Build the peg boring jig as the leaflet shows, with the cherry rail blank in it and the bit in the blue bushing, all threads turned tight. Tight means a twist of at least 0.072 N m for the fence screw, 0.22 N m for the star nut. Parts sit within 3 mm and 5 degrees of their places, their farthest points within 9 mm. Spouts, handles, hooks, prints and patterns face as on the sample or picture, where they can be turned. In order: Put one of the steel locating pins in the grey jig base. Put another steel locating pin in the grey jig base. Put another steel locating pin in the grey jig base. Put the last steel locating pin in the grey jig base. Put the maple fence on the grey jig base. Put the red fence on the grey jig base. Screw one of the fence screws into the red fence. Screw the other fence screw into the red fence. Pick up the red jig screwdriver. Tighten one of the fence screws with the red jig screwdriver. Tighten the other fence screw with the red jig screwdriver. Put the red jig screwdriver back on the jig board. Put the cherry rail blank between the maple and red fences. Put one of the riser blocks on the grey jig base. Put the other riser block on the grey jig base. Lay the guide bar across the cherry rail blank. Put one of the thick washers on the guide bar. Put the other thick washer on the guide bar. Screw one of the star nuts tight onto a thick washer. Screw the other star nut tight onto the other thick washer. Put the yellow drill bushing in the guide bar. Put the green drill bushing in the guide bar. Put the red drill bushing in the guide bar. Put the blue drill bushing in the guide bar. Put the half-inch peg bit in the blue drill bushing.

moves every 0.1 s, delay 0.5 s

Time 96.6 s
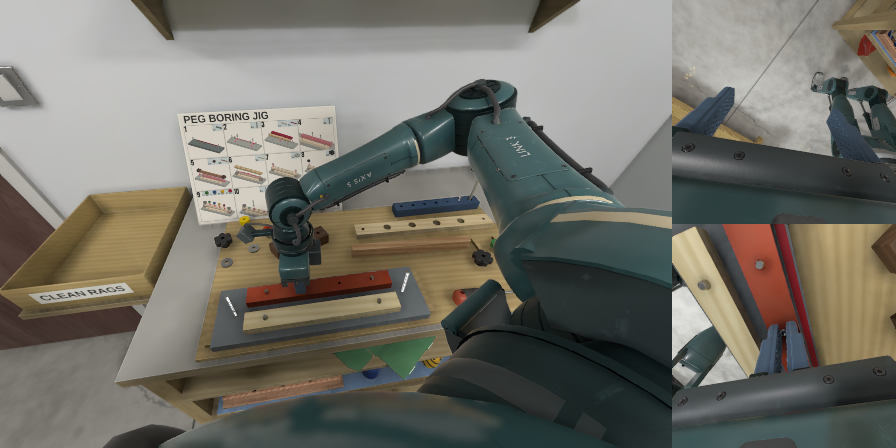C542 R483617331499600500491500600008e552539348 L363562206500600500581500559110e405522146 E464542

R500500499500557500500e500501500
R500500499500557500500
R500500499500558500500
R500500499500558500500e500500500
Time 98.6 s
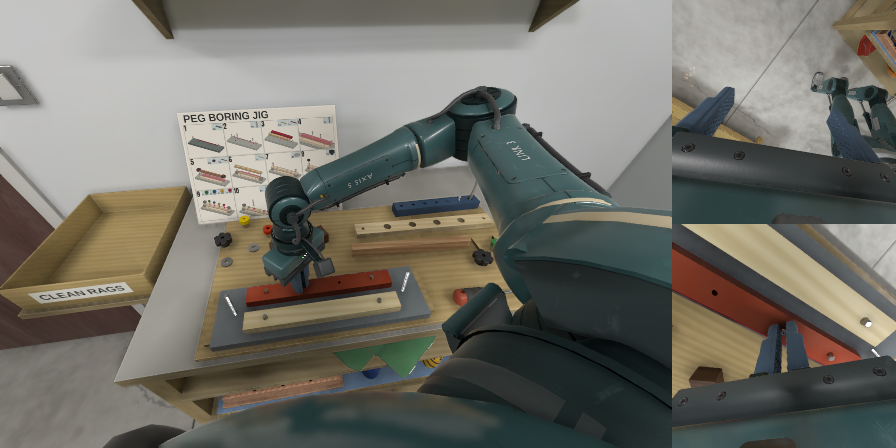C542 R483617331499600500433500426008e553541348 L363562206500600500581500559110e405522146 E464542

R500500500500558500500
R500500500500557500500
R500500500500553500510
R500500500500534500507
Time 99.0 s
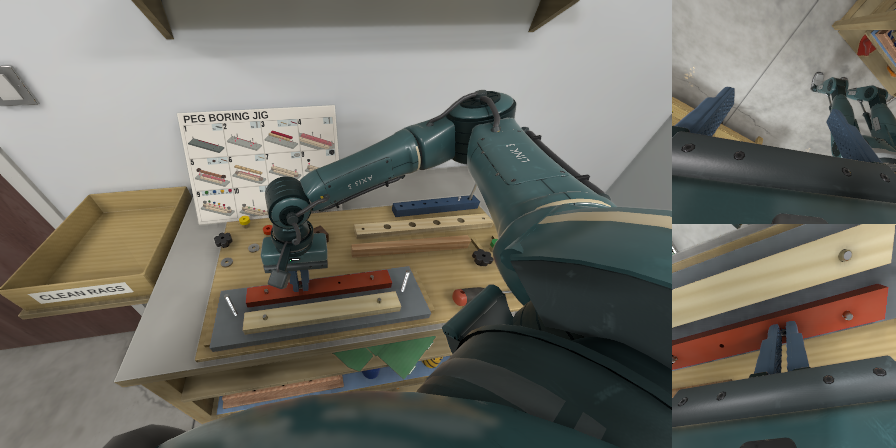C542 R483617331499600500400499500008e554542348 L363562206500600500581500559110e405522146 E464542

R500500500500514500500
Re499496500
hold
hold
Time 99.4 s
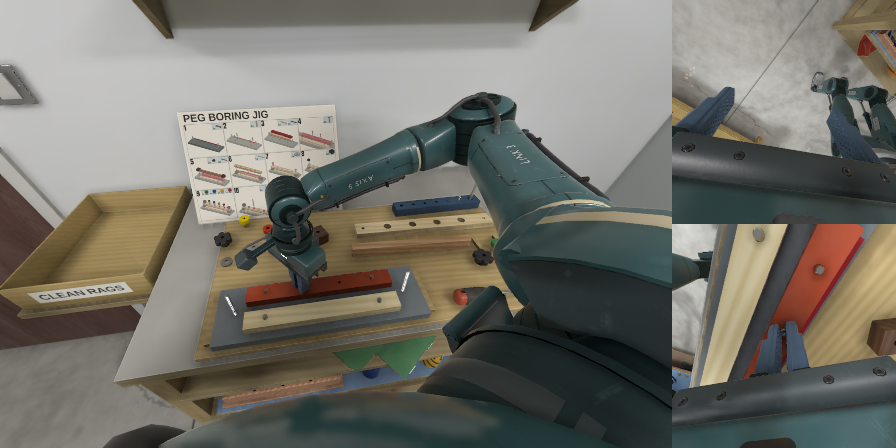C542 R483617331500600500432499573009e554543348 L363561206500600500581500559110e405522146 E464542

hold
R500500500500477500500
R500500500500453500500
R500500500500443500500
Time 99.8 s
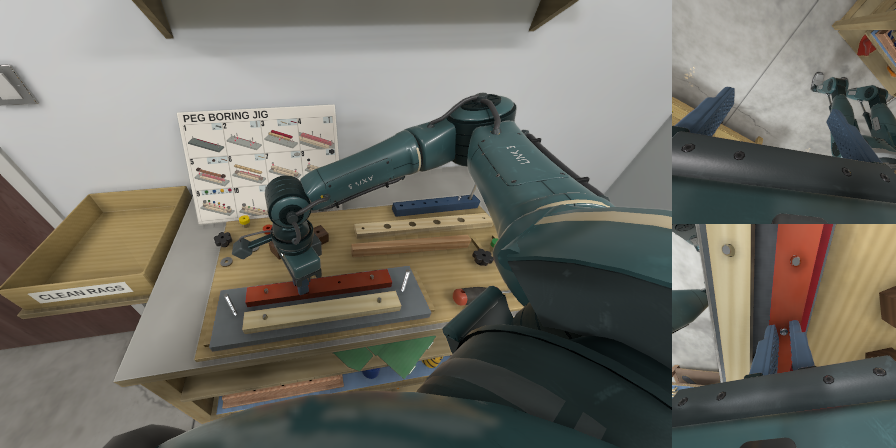C542 R483617331499600500449499586015e554543348 L363561206500600500581500559110e405522146 E464542

R500500500500443500500e499496500
R500500500500443500500
R499500500500443500500
R499500500500443500500
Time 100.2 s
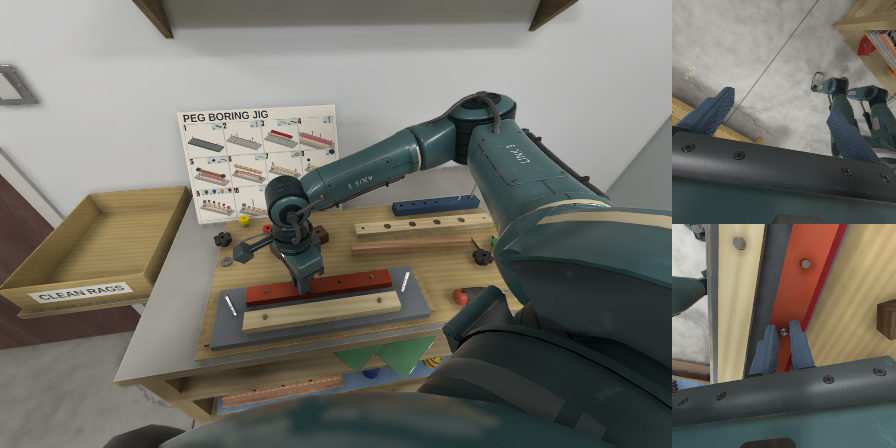C542 R483617331499600500432499573015e554542348 L363561206500600500581500559110e405522146 E464542

R500500500500443500500e499496500
R500500500500442500500
R500500500500442500500
R500500500500443500500
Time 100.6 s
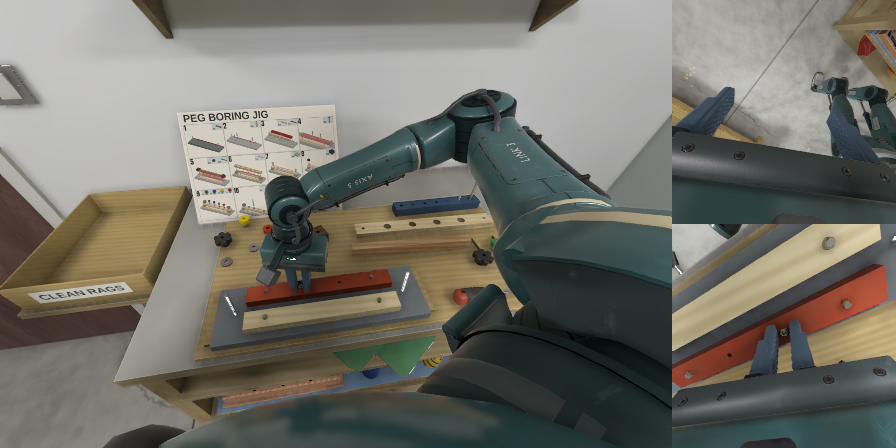C542 R483617331500600500400500499015e554542348 L363561206500600500581500559110e405522146 E464542

R500500500500443500500e499496500
R500500500500443500500
R500500500500443500500
R500500500500443500500
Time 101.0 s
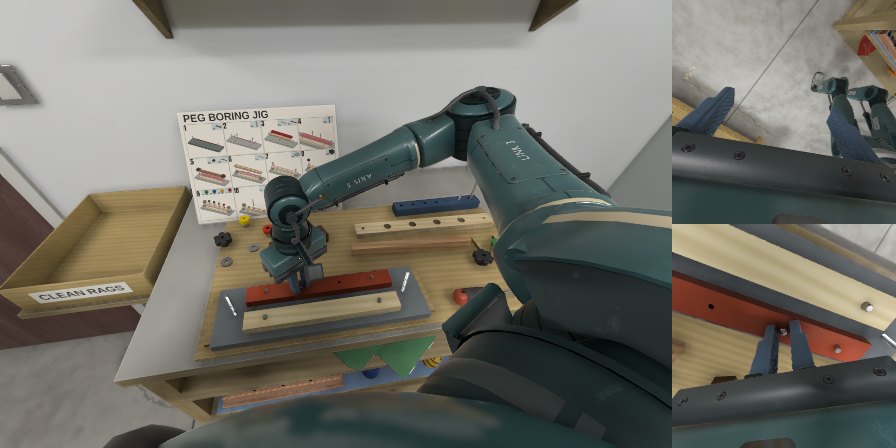C542 R483617331500600500434500425015e553541348 L363561206500600500581500559110e405522146 E464542

R500500500500442500500
R500500500500442500500e500496500
R500500500500443500500
R500500500500443500500
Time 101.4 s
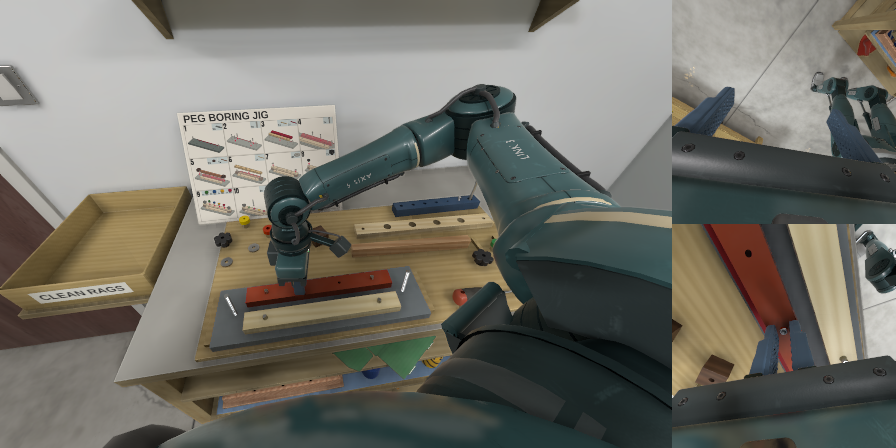C542 R483617331500600501511501401015e553540348 L363562206500600500581500559110e405522146 E464542

R500500500500443500500
R500500500500443500500
R500500500500443499500e497495500
R500500500500442499500
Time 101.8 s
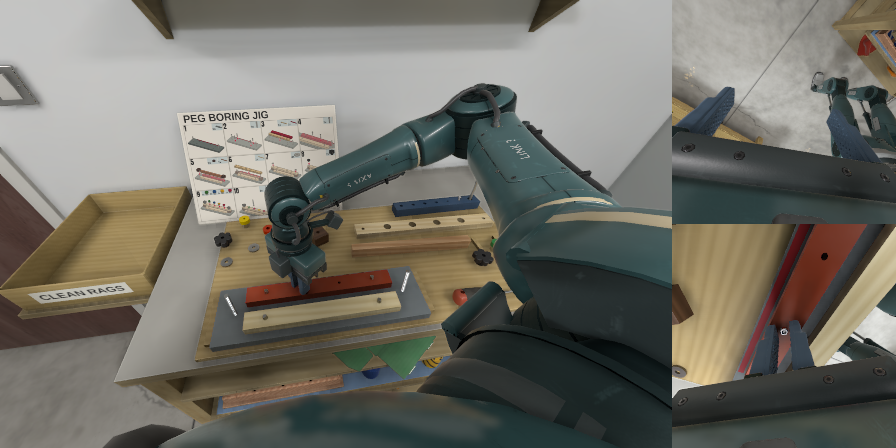C542 R483617331499600501581501441015e553540348 L363562206500600500581500559110e405522146 E464542

R500500500500443500500
R501500500500443500500
R501500500500443500500
R500500500500442500500e499497500
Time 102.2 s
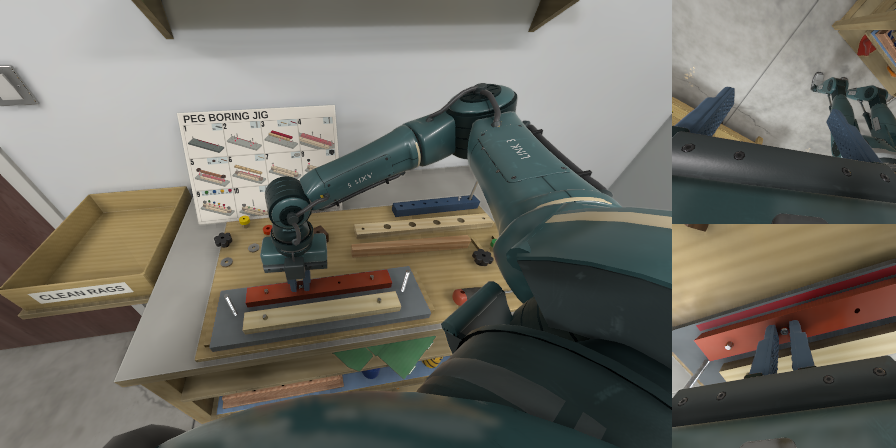C542 R483617331499600500598501520015e553540348 L363562206500600500581500559110e405522146 E464542

R500500500500446500500
R500500500500466500500
R500501500500487500500
hold
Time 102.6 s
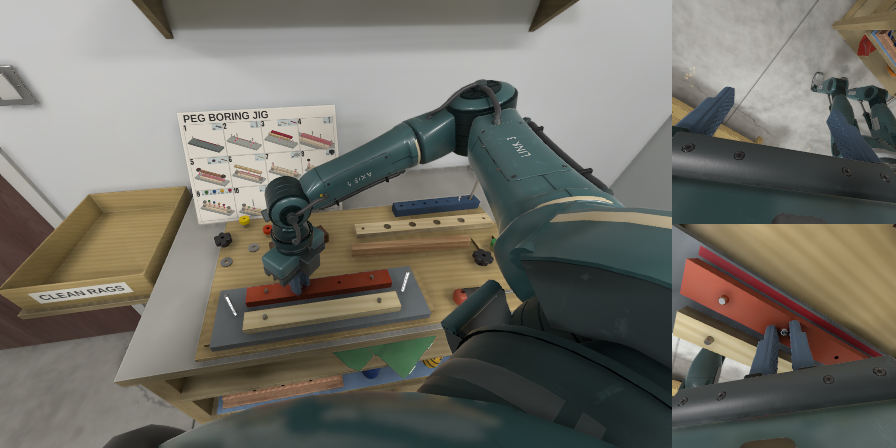C542 R483617331499600501551500586015e553539348 L363561206500600500581500559110e405522146 E464542

R499500500500500500485
hold
hold
hold
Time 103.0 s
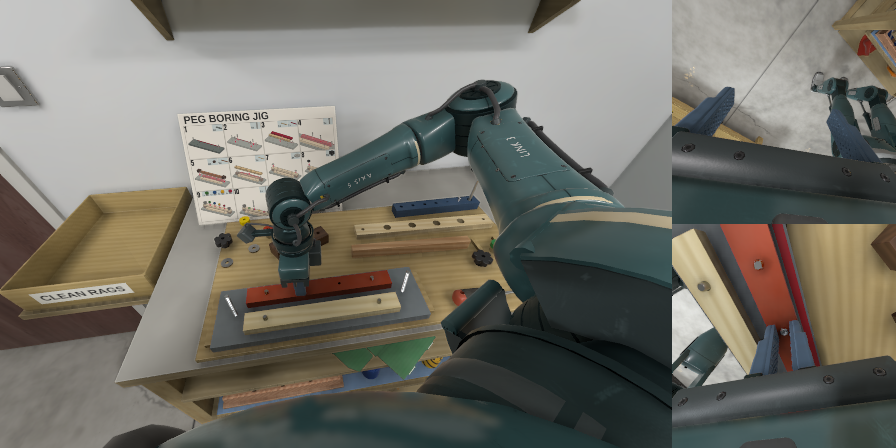C542 R483618331499600500492500600015e553539348 L363562206500600500581500559110e405522146 E464542

hold
hold
R500500500500523500500
R500500500500547500500
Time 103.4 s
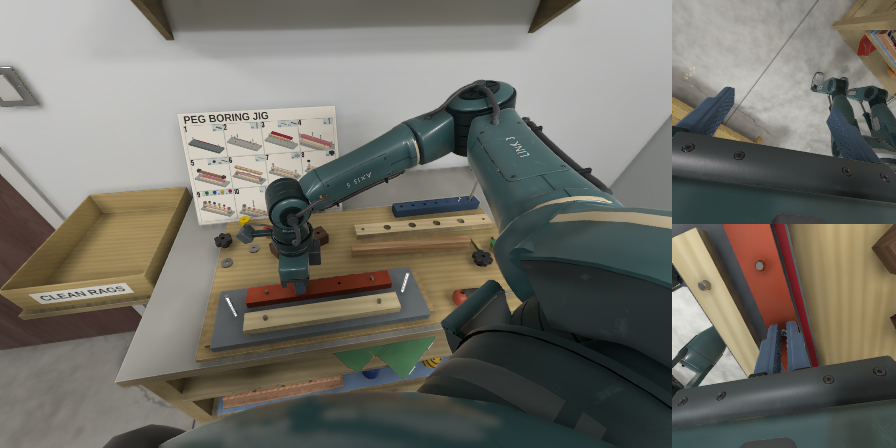C542 R483618331499600500491500600008e552539348 L363562206500600500581500559110e405522146 E464542

R500500500500557500500e501500500
R500500499500557500500
R500500499500557500500
R500500499500557500500e500501500
R500500499500557500500
R500500499500557500500
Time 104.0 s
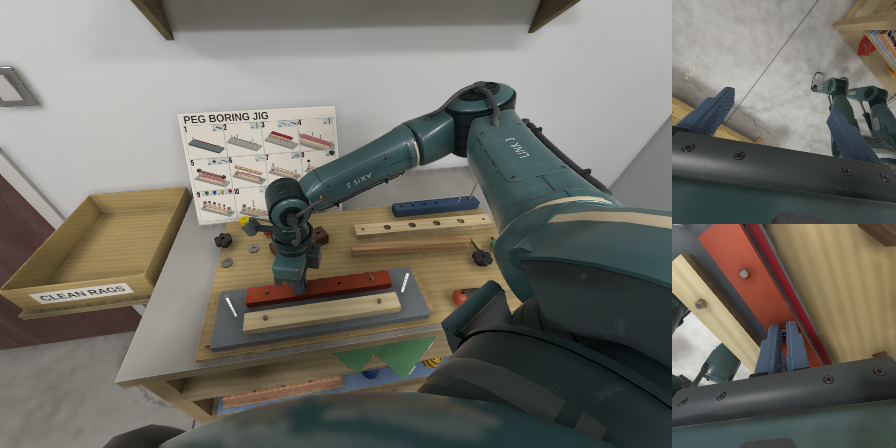C542 R483618331499600501524500597008e552539348 L363562206500600500581500559110e405522146 E464542

R500500499500558500500e500501500
R500500499500558500500
R500500499500557500500
R499500499500557500500e499501500
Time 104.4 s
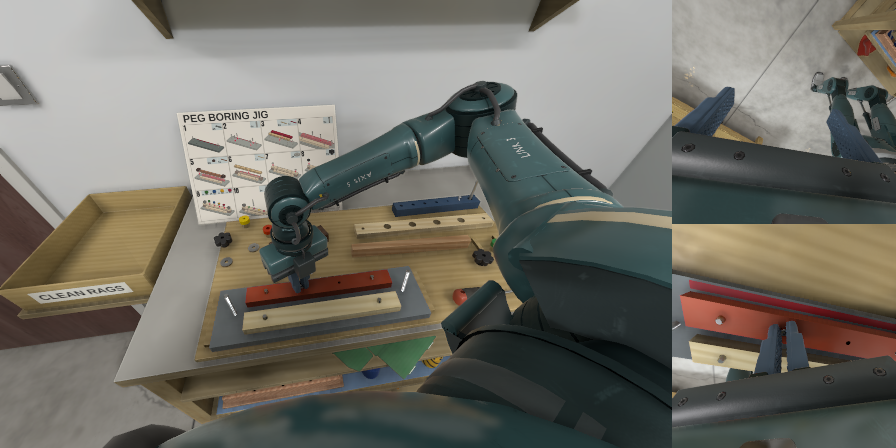C542 R483617331500600501588500548008e553539348 L363561206500600500581500559110e405522146 E464542

R499500499500557500500
R499500499500557500500
R499500499500558500500e499500500
R499500499500558500500
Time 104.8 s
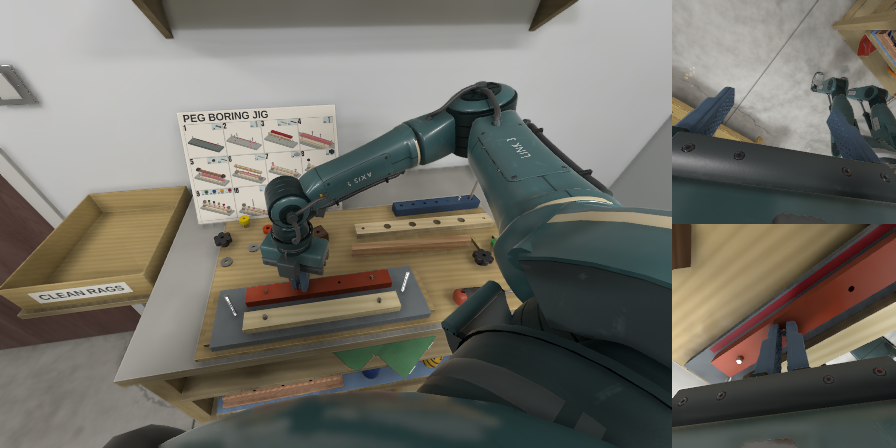C542 R483617331500600500594501467008e553539348 L363561206500600500581500559110e405522146 E464542

R499500500500557501500
R499500500500557501500
R499500500500557500500e499499500
R499500500500557500500
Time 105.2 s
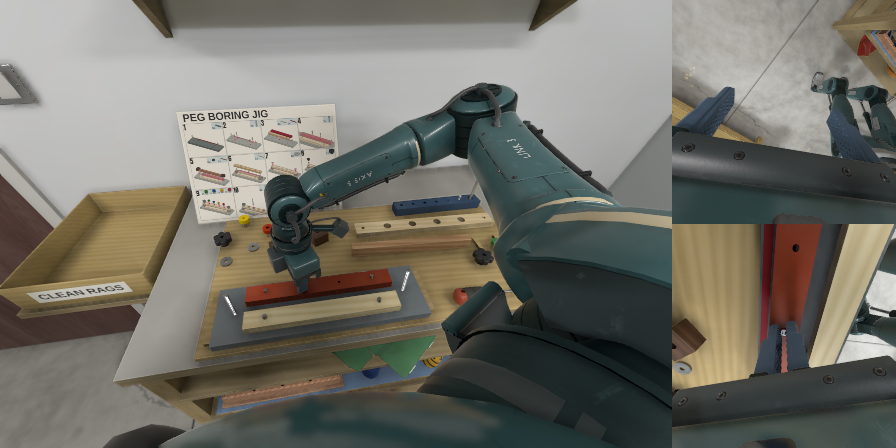C542 R483616331500600500540500408008e553540348 L363561206500600500581500559110e405522146 E464542

R499500500500558500500
R499500500500558500500
R499500500500557500500
R499500500500557500500e499501500
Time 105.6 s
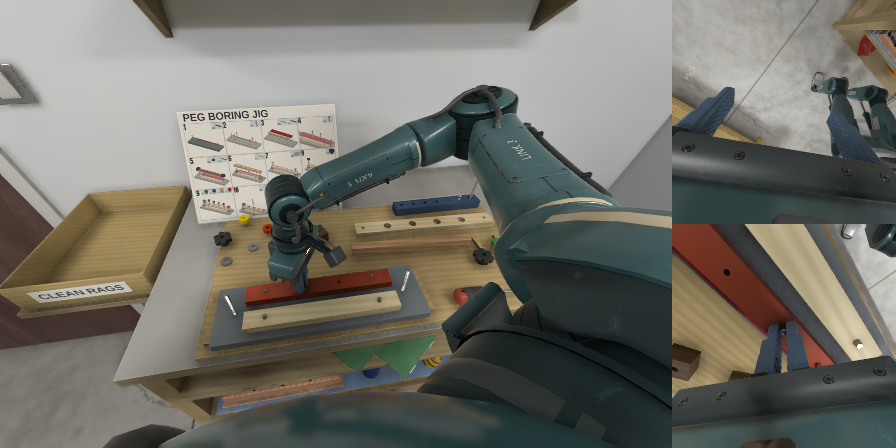C542 R483616331499600500459500409008e553541348 L363561206500600500581500559110e405522146 E464542

R500500500500558500500
R500500500500558500500
R500500500500557500500e501502500
R500500500500553500510
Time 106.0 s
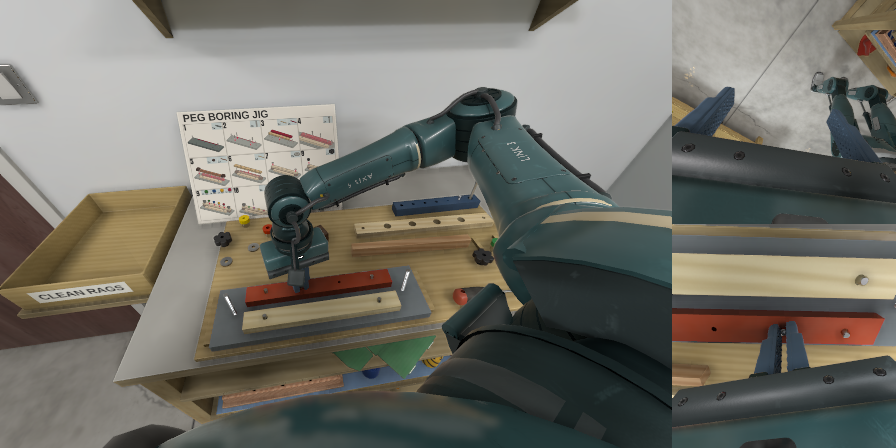C542 R483616331500600500405500469008e553541348 L363561206500600500581500559110e405522146 E464542

R500500500500534500507
R500500500500514500500
hold
hold
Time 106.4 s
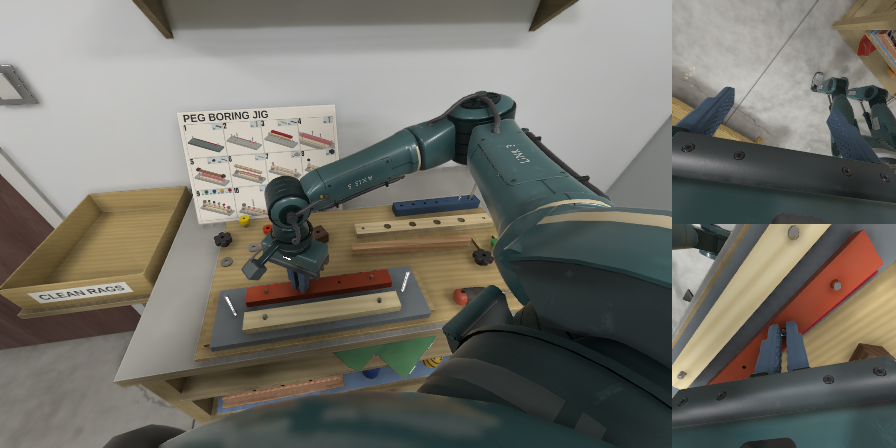C542 R483617331499600500413499550008e554543348 L363561206500600500581500559110e405522146 E464542

hold
R500500500500477500500
R500500500500454500500e499496500
R500500500500444500500
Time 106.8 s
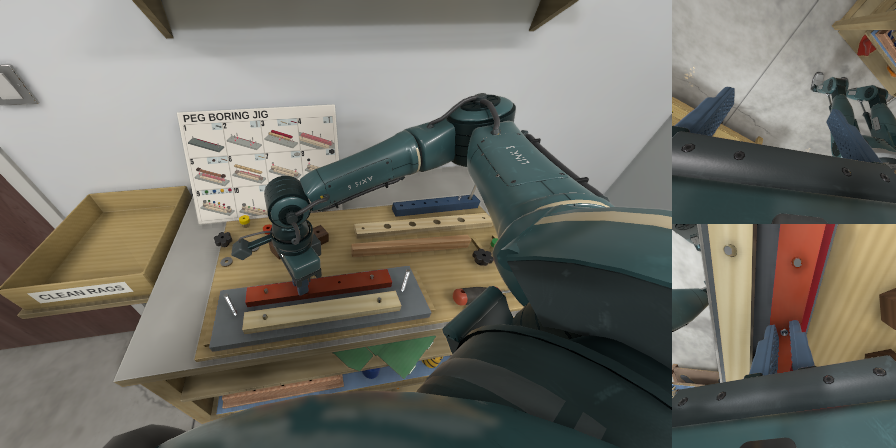C542 R483617331499600500449499586015e554543348 L363561206500600500581500559110e405522146 E464542

R500500500500444500500
R500500500500444500500
R500500500500443500500e499496500
R500500500500443500500
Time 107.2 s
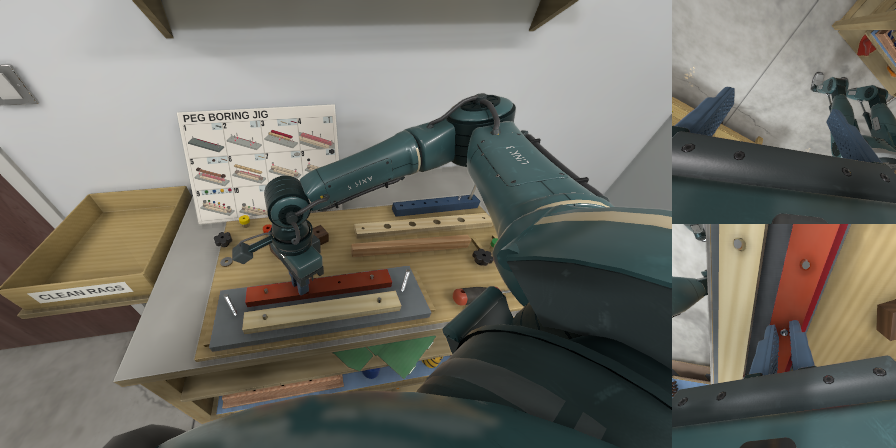C542 R483617331499600500432499573015e554543348 L363561206500600500581500559110e405522146 E464542

R500500500500443500500
R500500500500443500500
R500500501500444500500e499496500
R500500501500444500500
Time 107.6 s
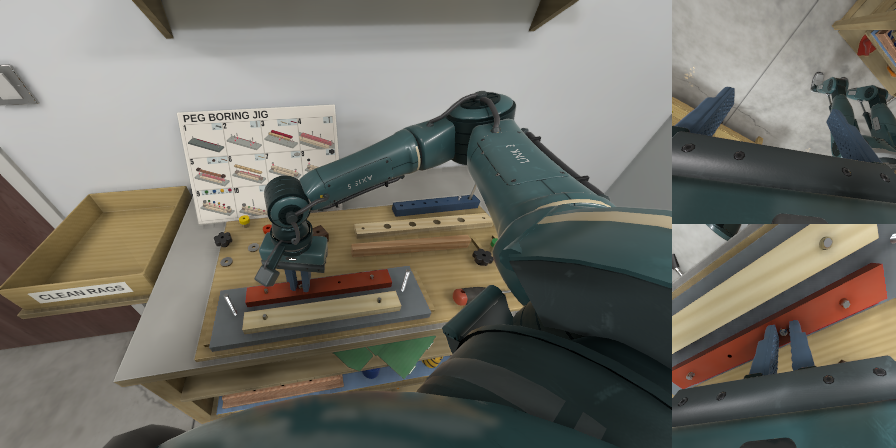C542 R483617331500600500400500500015e554542348 L363561206500600500581500559110e405522146 E464542

R500500500500443500500
R500500499500443500500
R500500500500444500500e500498500
R500500500500444500500
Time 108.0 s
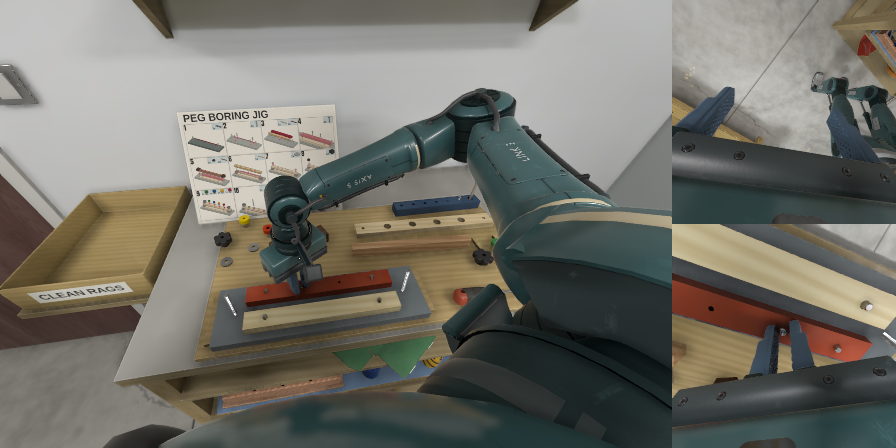C542 R483617331500600500432500427015e553541348 L363561206500600500581500559110e405522146 E464542

R500500500500443500500
R500500500500443500500e500497500
R500500500500444500500
R500500500500444500500
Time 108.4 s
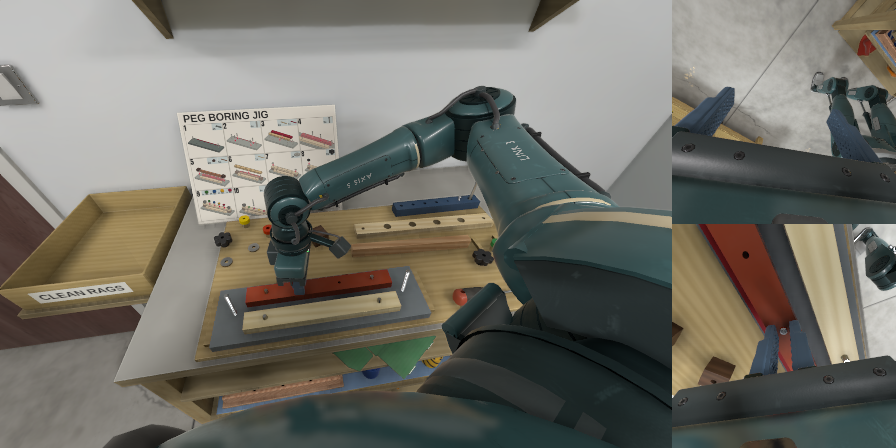C542 R483617331500600501508501400015e553541348 L363561206500600500581500559110e405522146 E464542

R500500500500443500500e500497500
R500500500500443500500
R500500500500444500500
R500500500500444499500
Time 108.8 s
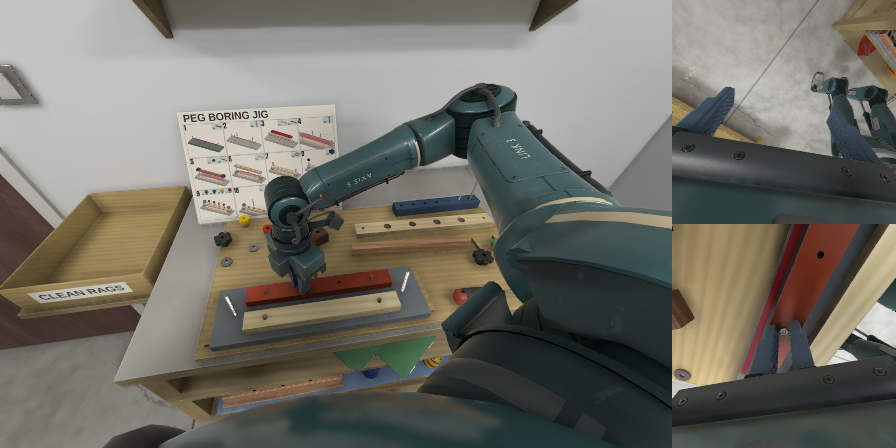C542 R483617331499600501578501438015e553540348 L363561206500600500581500559110e405522146 E464542

R500500500500443499500
R500500500500443500500e500496500
R500500500500444500500
R500500500500444500500
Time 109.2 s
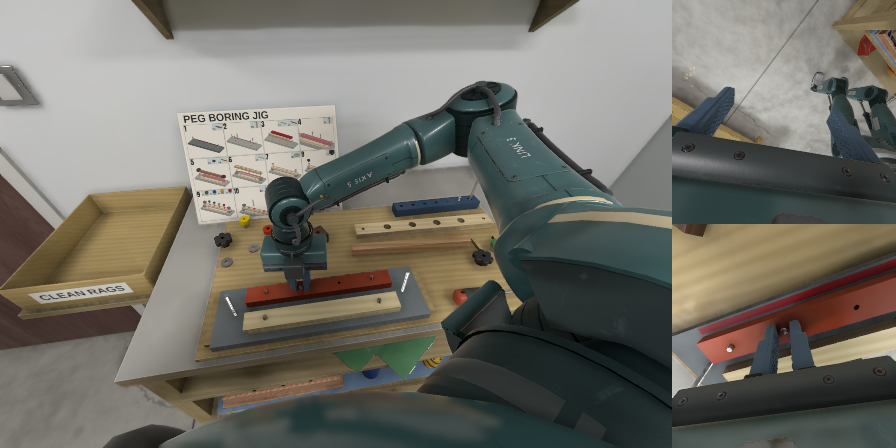C542 R483617331499600501599501515015e553539348 L363562206500600500581500559110e405522146 E464542

R500501500500447500500
R500500500500466500500
hold
R500500500500498500500
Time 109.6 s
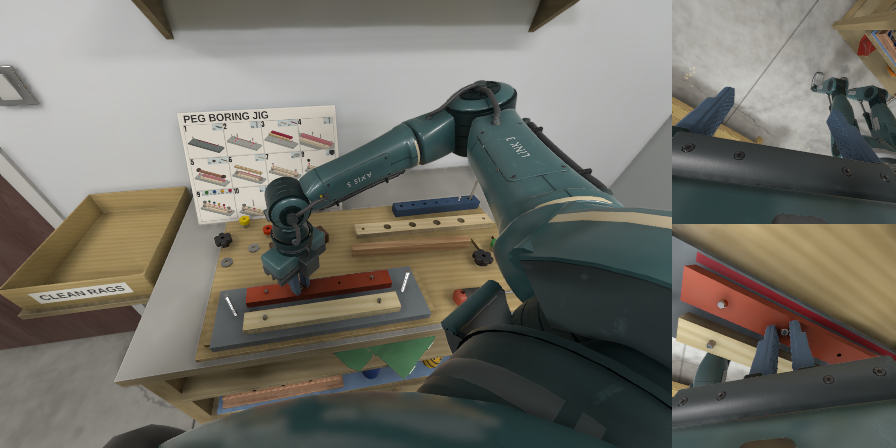C542 R483617331499600501556500583015e553539348 L363562206500600500581500559110e405522146 E464542

R500500500500500500485
hold
hold
hold
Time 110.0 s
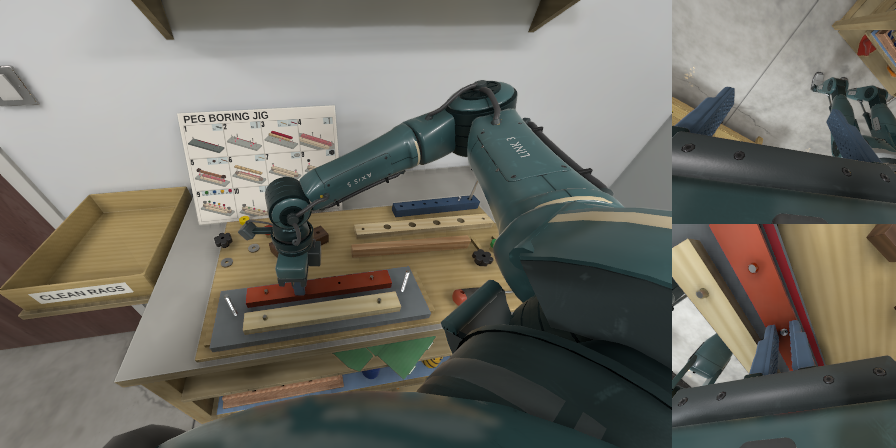C542 R483617331499600500500500600015e553539348 L363562206500600500581500559110e405522146 E464542

hold
hold
R500500500500523500500e500498500
R500500500500545500500
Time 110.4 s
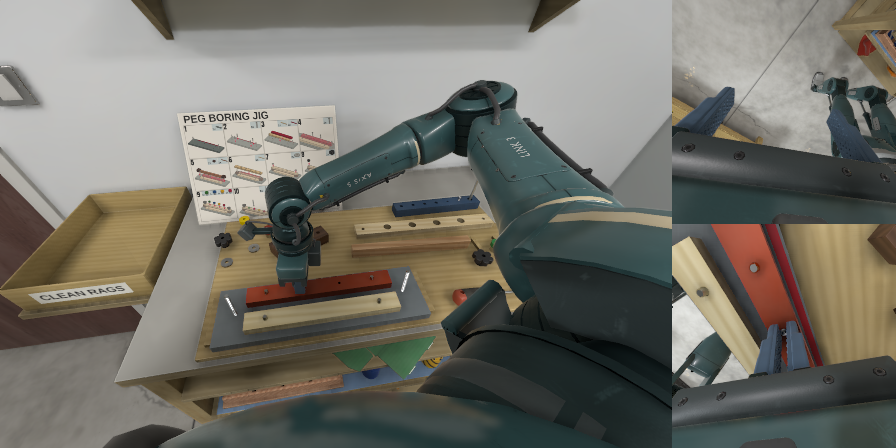C542 R483617331499600501499499600008e553539348 L363562206500600500581500559110e405522146 E464542

R500500500500555500500
R500500500500556500500e500500500
R500500499500557500500
R500500499500557500500
R500500499500556500500
R500500499500556500500e499499500
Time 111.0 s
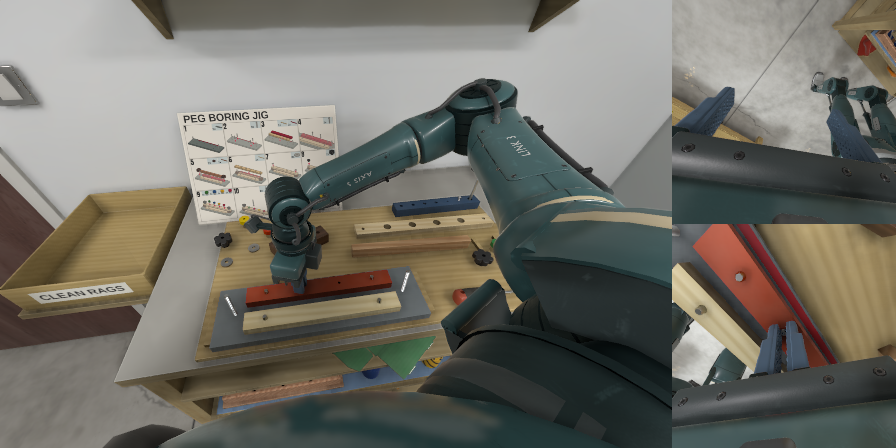C542 R483617331499600501530500595008e552538348 L363562206500600500581500559110e405522146 E464542

R500500499500557501500
R500500499500557501500
R500500499499557500500
R499500499499556500500e499500500
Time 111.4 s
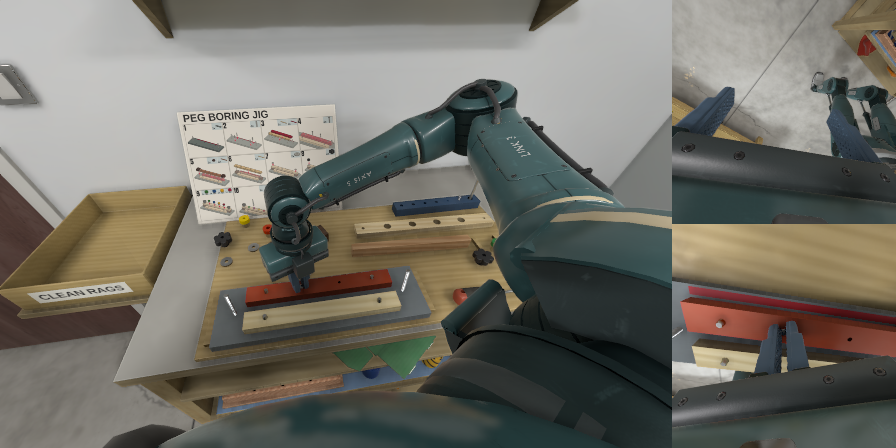C542 R483617331500600501590500543008e552539348 L363561206500600500581500559110e405522146 E464542

R499500499500556500500
R499500499500557500500
R499500500500557501500
R499500500500557501500e502502500
